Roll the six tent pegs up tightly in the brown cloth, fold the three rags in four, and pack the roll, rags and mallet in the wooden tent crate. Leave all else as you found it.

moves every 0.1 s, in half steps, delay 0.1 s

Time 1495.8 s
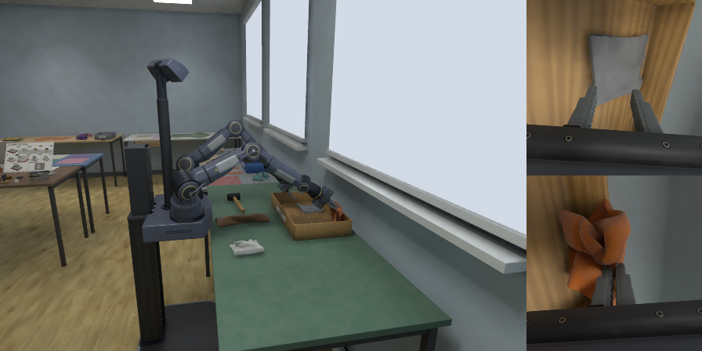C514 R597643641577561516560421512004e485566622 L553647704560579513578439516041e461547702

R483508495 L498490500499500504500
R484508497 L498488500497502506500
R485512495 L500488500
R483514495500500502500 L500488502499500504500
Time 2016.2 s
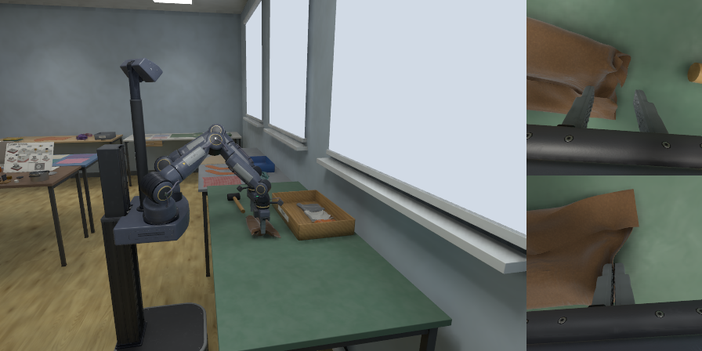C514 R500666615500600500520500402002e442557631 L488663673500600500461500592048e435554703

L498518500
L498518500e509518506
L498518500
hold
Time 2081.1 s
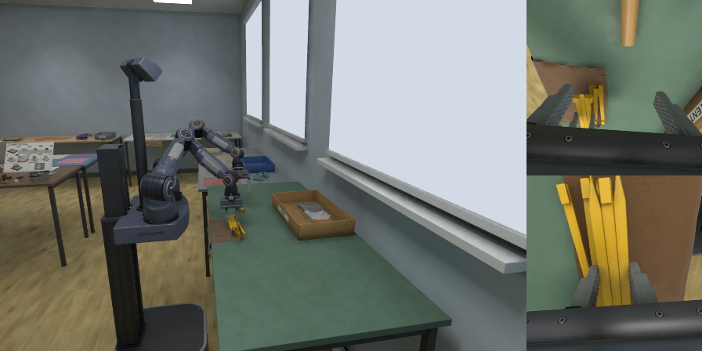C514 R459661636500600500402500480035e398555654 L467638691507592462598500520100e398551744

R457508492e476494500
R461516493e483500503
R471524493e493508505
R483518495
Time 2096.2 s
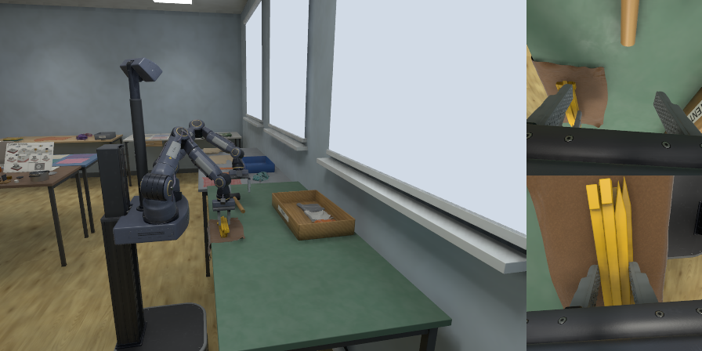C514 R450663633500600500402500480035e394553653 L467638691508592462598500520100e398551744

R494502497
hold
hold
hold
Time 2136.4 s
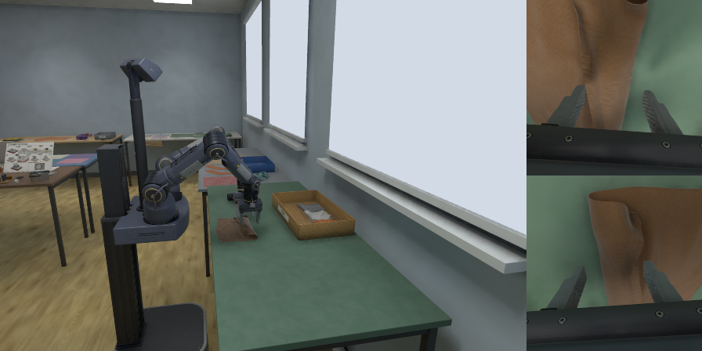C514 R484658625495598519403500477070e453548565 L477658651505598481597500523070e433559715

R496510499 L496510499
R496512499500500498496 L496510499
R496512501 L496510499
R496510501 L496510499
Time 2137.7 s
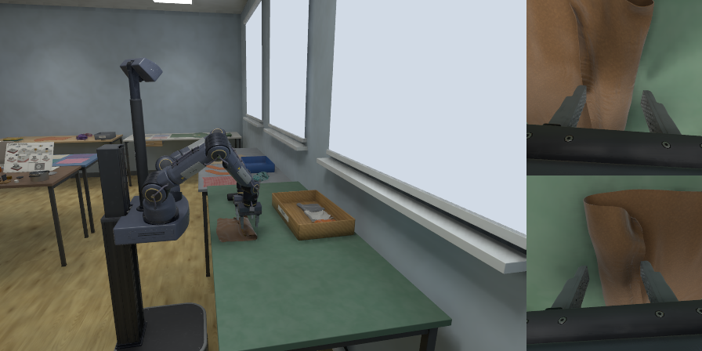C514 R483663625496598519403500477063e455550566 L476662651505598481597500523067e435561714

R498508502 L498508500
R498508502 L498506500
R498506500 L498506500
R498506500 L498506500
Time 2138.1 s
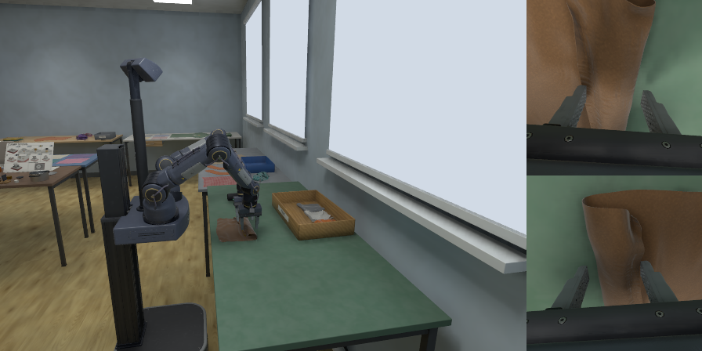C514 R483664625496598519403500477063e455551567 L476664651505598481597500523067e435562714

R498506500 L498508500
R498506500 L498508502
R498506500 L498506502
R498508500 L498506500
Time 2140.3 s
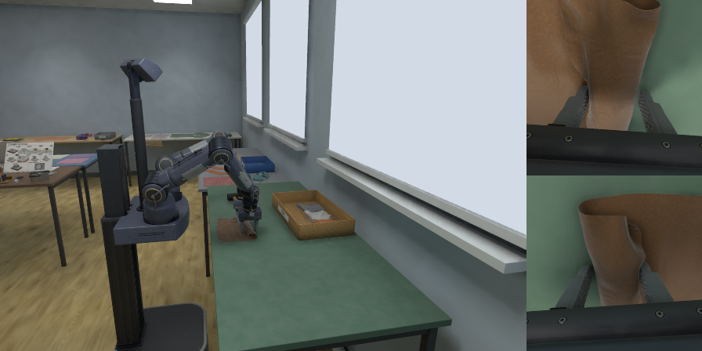C514 R483669625496598519403500477057e457554568 L476669651504598481597500524058e437565713

L498498500500500500497
R496498499
L498498500500500498497
hold
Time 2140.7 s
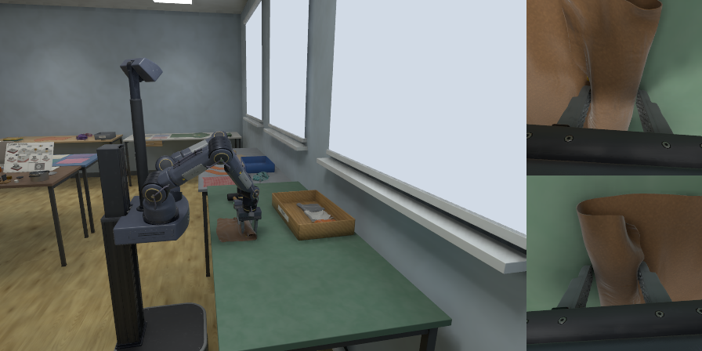C514 R483669625495598519403500477054e457554568 L476669651504598481597501524052e437565713

hold
R500498502500500500497
L498500500500500500497
R498500500
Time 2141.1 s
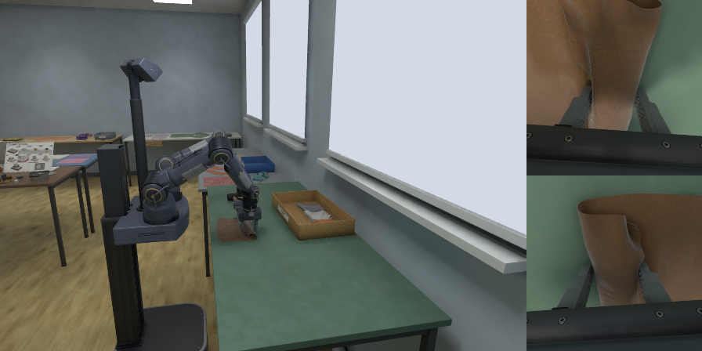C514 R483669625495598519403500477053e457554568 L476669651505598481597500524049e437564713

R496500499
hold
R498498500500500500497
R498498500 L498498502500500500497
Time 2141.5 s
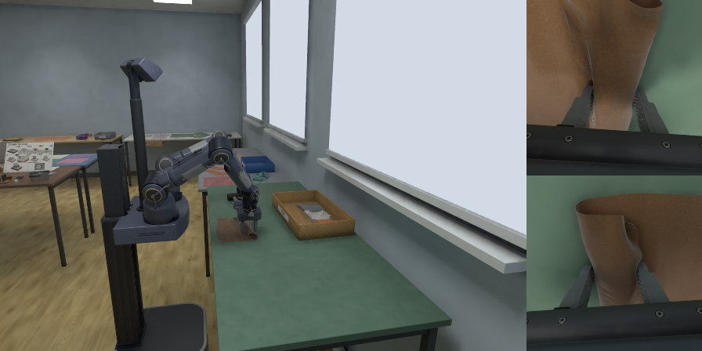C514 R483669625495598519403500477048e457554568 L476669651505598481597500524049e437565713

R498498500500500500497
hold
hold
hold
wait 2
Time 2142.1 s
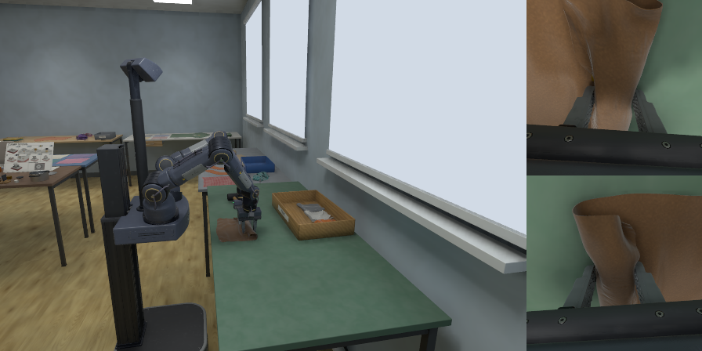C514 R483669625495598519403500477045e457554568 L476669651505598481597500524046e437565713

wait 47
R498498500500500500497 L498498500500500500497
R496498499500500500508 L498498500500500500496
L498500500500500500508
hold
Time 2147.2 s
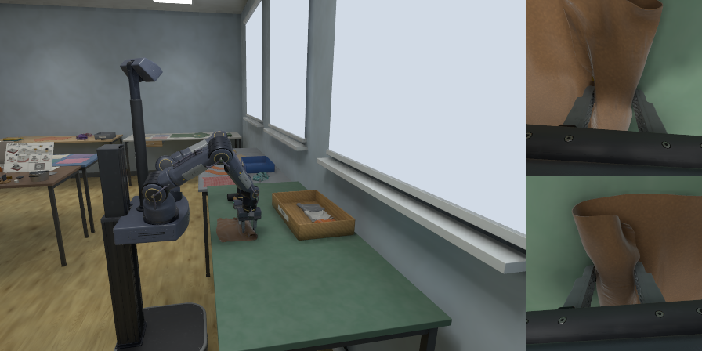C514 R482669625495598519403500477045e457554567 L476669651504598481597500524046e437565713

hold
hold
R498500500500500500497 L500498500500500500497
R498500500500500500496
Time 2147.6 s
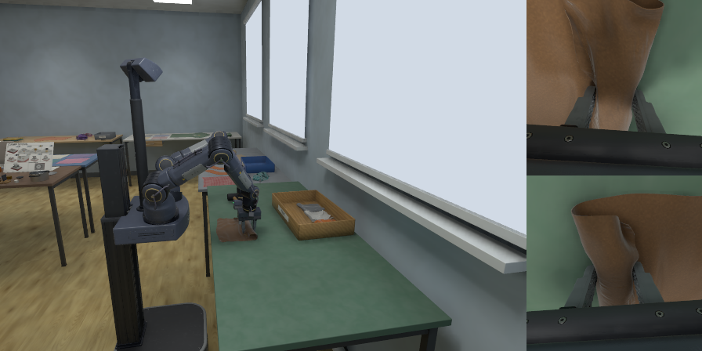C514 R482669625495598519403500477043e457554567 L476669651504598481597500524044e437565713

R498498500500500498508 L498498500
R498498502 L498498500500500500508
R498498502500500500500
hold
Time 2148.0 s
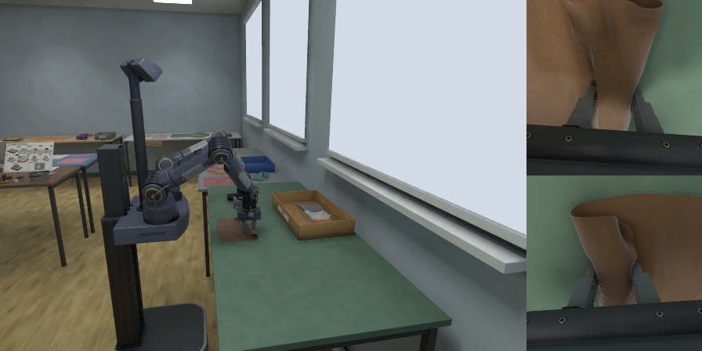C514 R482669625496598520403500477041e457554568 L476669651504598481597500524041e437565713

hold
R498498500500500500497 L498498500498500500497
R498498500500500500496 L498498500498500500508
R498500500500500500508
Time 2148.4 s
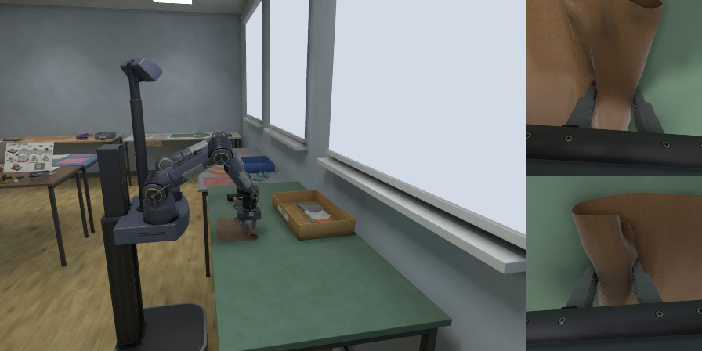C514 R482669625495598520403500477041e457554568 L477669651504598481597501524042e437565713

hold
hold
L498500502500500498497
hold
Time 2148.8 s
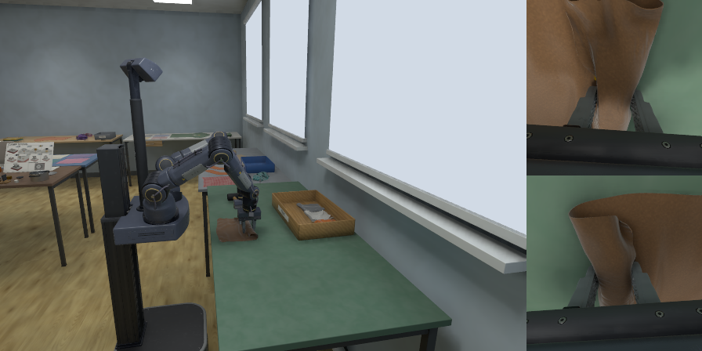C514 R482669625495598520403500477039e457554567 L477669651504598480597501524040e437565714

R498498500500500500497
hold
R498498500500500500509
hold
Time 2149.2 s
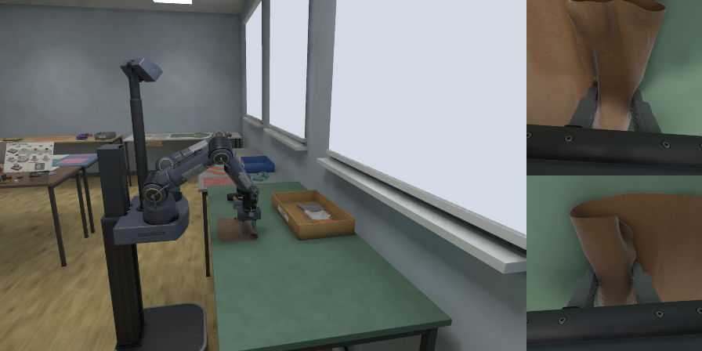C514 R482669625495598520403500477039e457554567 L476669651505598480597500523038e437565714

hold
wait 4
R498498500500500500504 L498498500502500500505
hold
L498498500500500500500
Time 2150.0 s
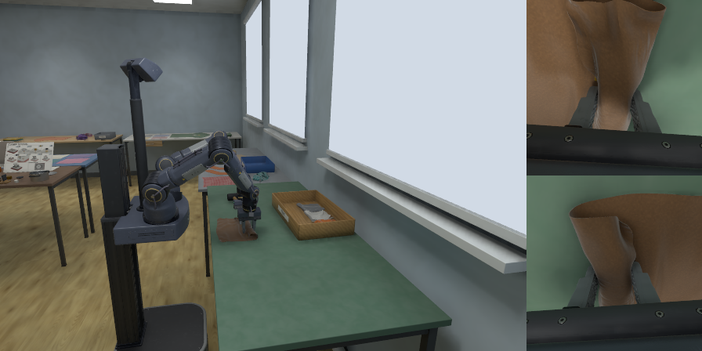C514 R482669625495598520403500477039e457554567 L476669651505598481597500523038e437565713

hold
hold
hold
hold
hold
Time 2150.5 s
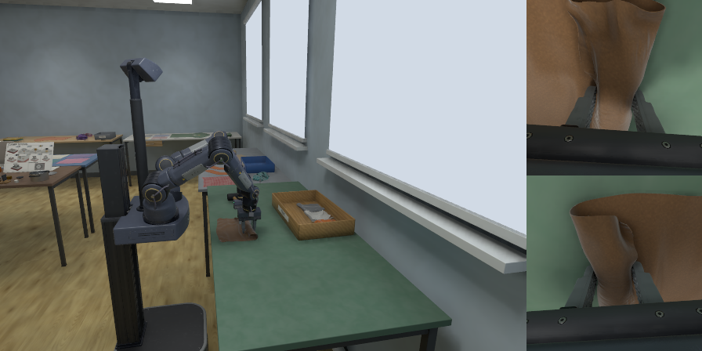C514 R482669625495598520403500477043e457554567 L476669651505598481597500523043e437565713

hold
hold
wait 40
R498498502500500498505 L498498500500500500505
hold
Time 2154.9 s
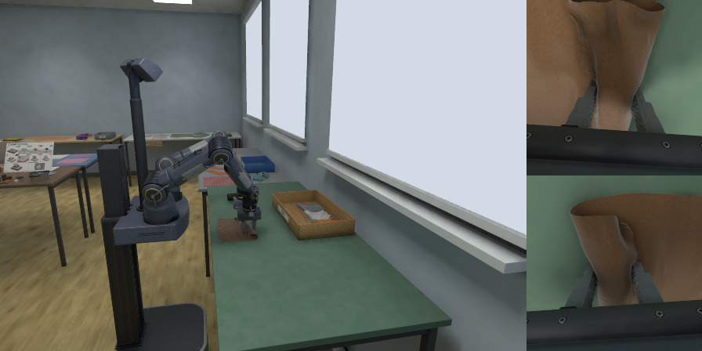C514 R482669625495598520403500477043e457554567 L476669651505598481597500523043e437565713

R498498500
hold
hold
hold
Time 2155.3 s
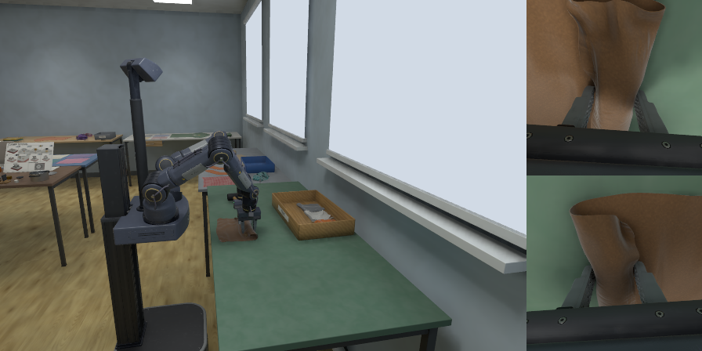C514 R482669625496598520403500477048e457554567 L476669651504598481597500523048e437565713

hold
hold
hold
hold
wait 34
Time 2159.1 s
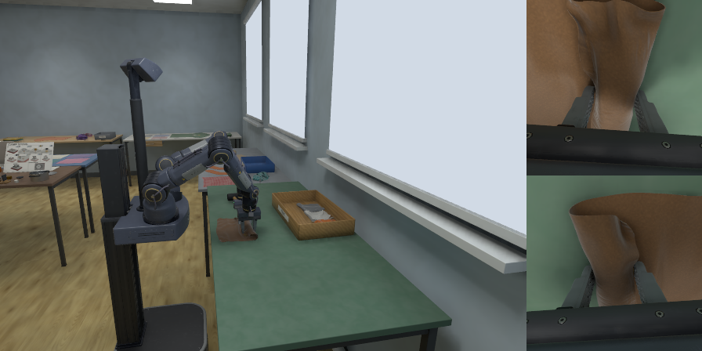C514 R482669625496598520403500477048e457554567 L476669651504598481597500523048e437565713

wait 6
R498498500500500500505 L498498500500500500505
hold
hold
hold
hold
hold
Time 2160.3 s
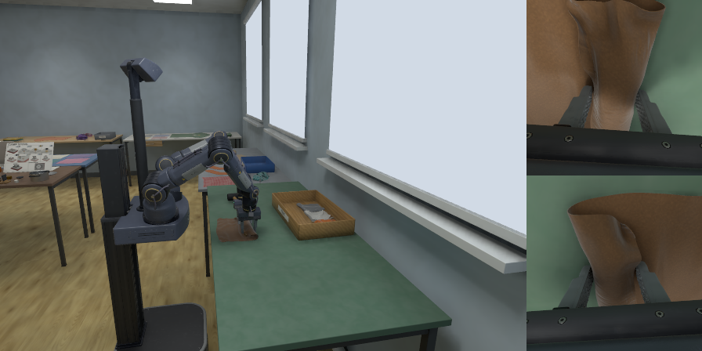C514 R482669625496598520403500477053e457554567 L476668651504598481597500523053e437565713

hold
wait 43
R498498502500500500505 L498498500500500500505
R496498499 L496498499
R494498499500500500510 L494498499500500500510
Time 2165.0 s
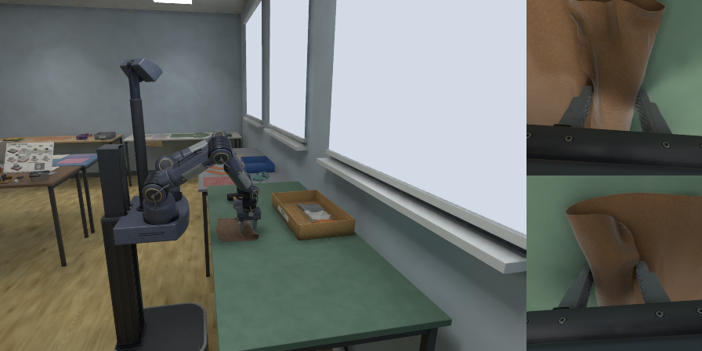C514 R482669625495598520403500477053e457554567 L476668651504598481597500523053e437565713

R492498499 L494498499
R492498499500500500505 L492498499500500500515
R492498499 L492498501
R492498499500500500504 L492498501500500500504
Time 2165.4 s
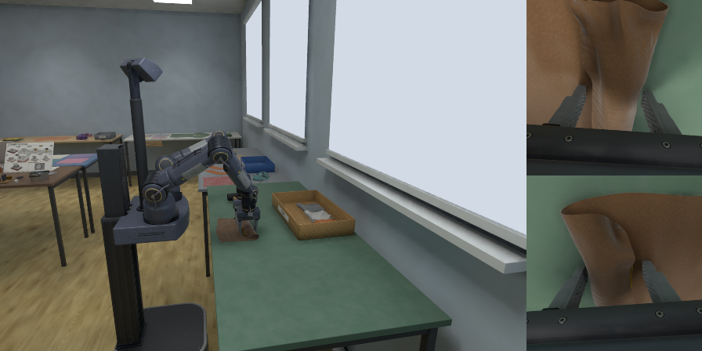C514 R481668625495598520403500477068e457553567 L476668650504598481597500523068e437564713

R492498501 L492498499
R492498501 L492498499
R492498499 L494498499
L494498499
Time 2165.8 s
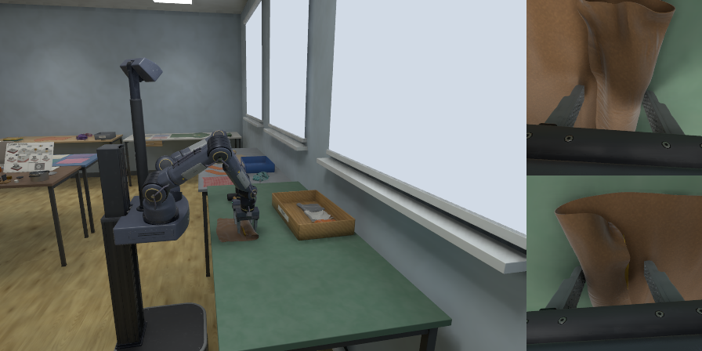C514 R480668624495598520403500477072e456552567 L474668650504598481597501523072e436563713

R494498499 L492498499
R492498499
L494498499
R496498499
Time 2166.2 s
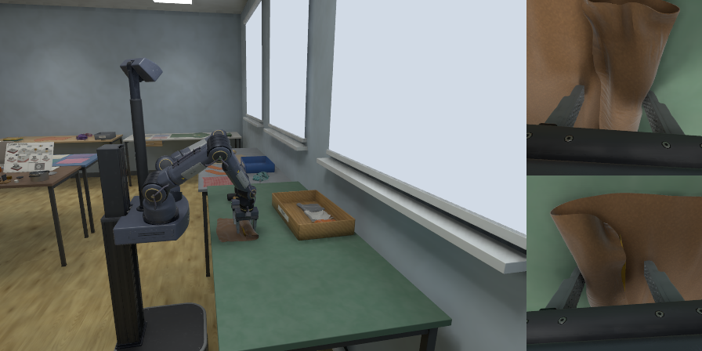C514 R479668624495598520403500477072e456552567 L473668650504598481597501523072e436563713

hold
hold
hold
R504498503 L504500501
R509500504 L509500504
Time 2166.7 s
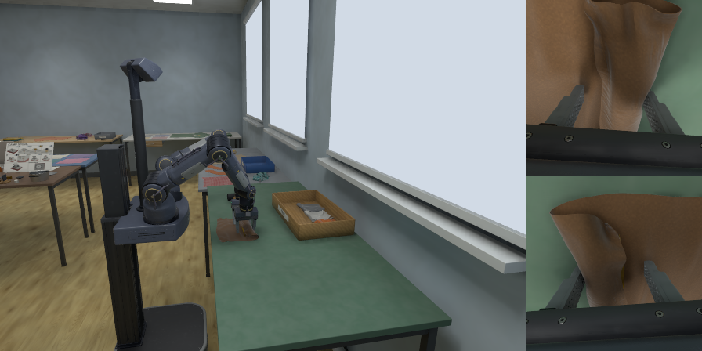C514 R479668624495598520403500477072e456552567 L473668650504598481597501523072e436563713

R514500503 L513500504
R516500503 L516500503
R516502503 L514502503
R513502504 L514502503
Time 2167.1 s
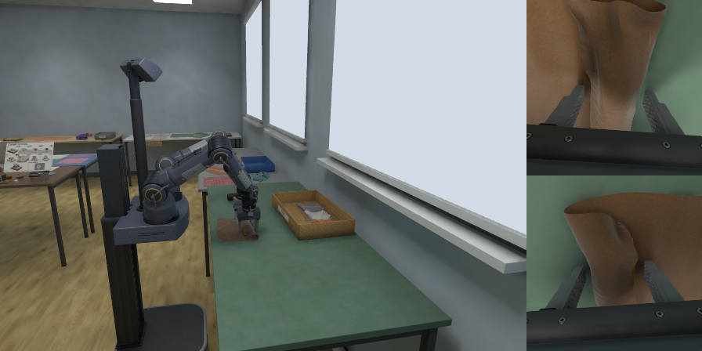C514 R482668625495598520403500477072e457553567 L476668651504598481597501523072e437564713

R512500502 L513500504
R510500502 L510498502
R510500502 L508498501
R508498503 L508500501
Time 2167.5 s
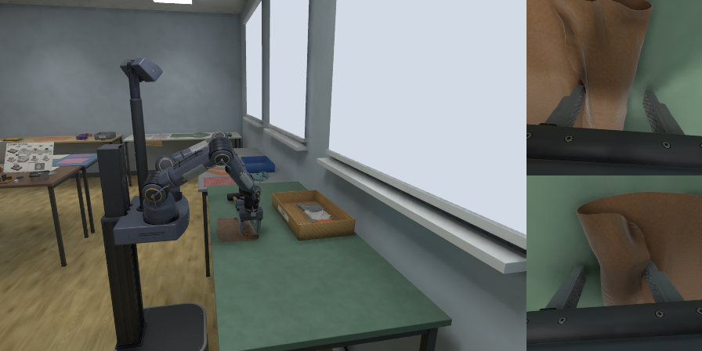C514 R485669625495598520403500477072e458555568 L479669651504598481597501523072e437566713

R506498503 L508500503
R506498501 L506498503
R506498501 L506498501
R506498501 L504498501
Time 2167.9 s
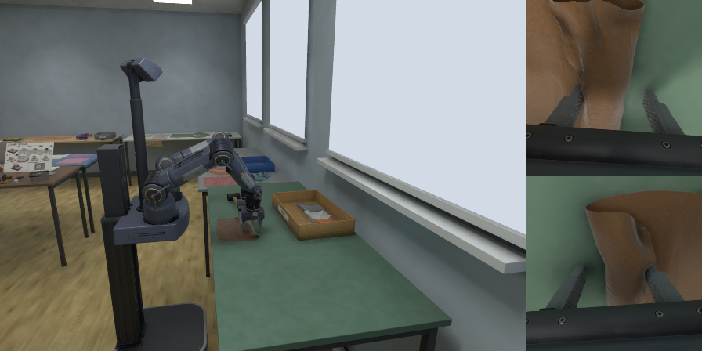C514 R487669626495598520403500477072e458556568 L481669652504598481597501523072e438567713

R504498501 L504500501
R504498501 L506500501
R506500501 L506498501
R506500503 L504498501
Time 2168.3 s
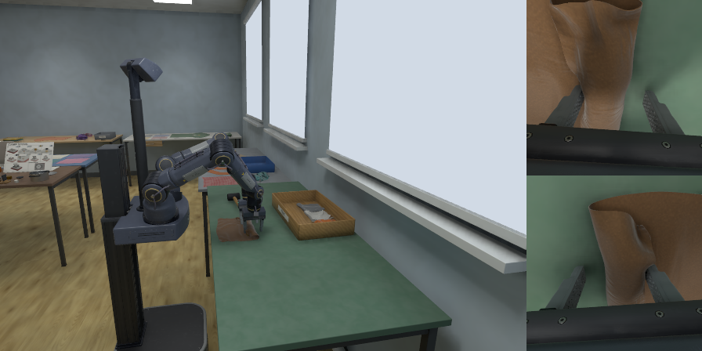C514 R488669626495598520403500477072e459556568 L483669652504598481597501523072e438567713

R504498503 L504498503
R502498502 L504498503
R502498500
R502498500 L502500500
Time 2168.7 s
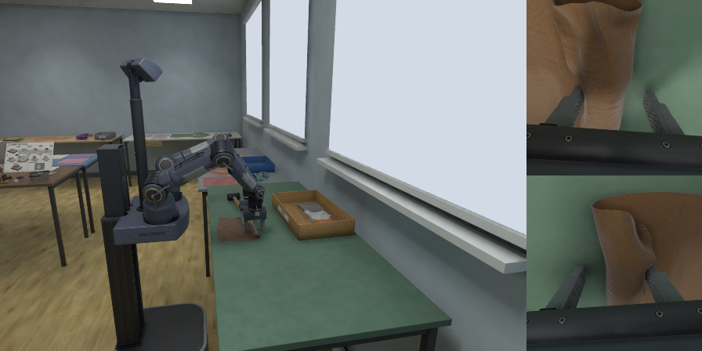C514 R489669626495598520403500477072e459557568 L484669652504598481597501523072e438568713

hold
R500500500
hold
hold
hold
